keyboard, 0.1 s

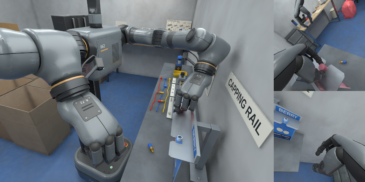R -58 267 190, -1 100 0, 74 1 -67, 13, tips 17 26 123, 25 67 125, 6 44 75, -13 40 67. L 171 302 389, 0 100 1, 65 0 76, 4, tips 17 -33 123, 25 -62 124, 6 -45 64, -14 -43 57. Base. Camera 1358, 2 51 86, 100 -3 0

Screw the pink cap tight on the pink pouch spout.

L> x4
